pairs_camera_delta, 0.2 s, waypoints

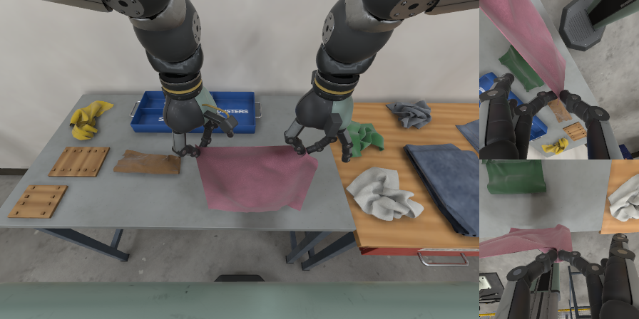R 144 -23 436, 1 59 81, 100 -1 0, 0, tips 0 -11 143, 23 88 141, 0 5 144, -23 78 145. L -87 -24 435, 0 58 81, -61 64 -46, 0, tips 0 9 144, 23 -77 146, 0 -7 146, -23 -78 145. Base. Head 0 54. Camera 665, 0 -58 -81

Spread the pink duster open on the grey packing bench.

R: position x=+0 y=+0 z=+0 thumb thumb_x=+0 thumb_y=+12 thumb_z=-5 index index_x=+0 index_y=+2 index_z=-1 middle middle_x=+0 middle_y=-16 middle_z=-8 ring ring_x=+0 ring_y=+0 ring_z=+0 | L: position x=+0 y=+0 z=+0 thumb thumb_x=+0 thumb_y=-12 thumb_z=-5 index index_x=+0 index_y=+0 index_z=-1 middle middle_x=+0 middle_y=+21 middle_z=-11 ring ring_x=+0 ring_y=+0 ring_z=+0 | base forward=+0 left=+0 turn_left=+0.0 | head pan=-0.1 tilt=+0.0
